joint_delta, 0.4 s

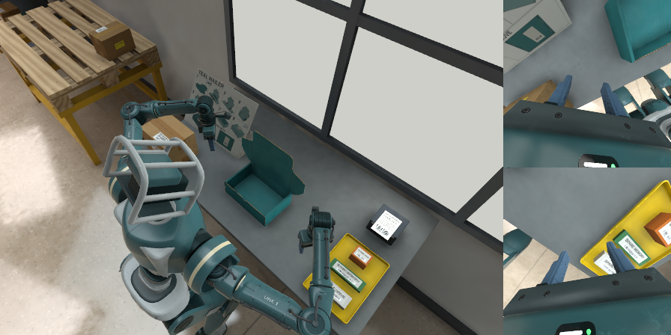R joints 94 79 -87 117 94 -95 -17, 376 -360 131, 1 0 -100, 82 -57 1, 70. L joints 104 57 -90 106 104 -96 8, 433 248 189, -1 -9 -100, -67 -74 7, 55. Torso joints 306. Base. Camera -117 -547 1234, 43 43 -79, 70 -71 -1

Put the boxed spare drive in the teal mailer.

R471627515428478504056515 L500499500500500500502500 B500500500
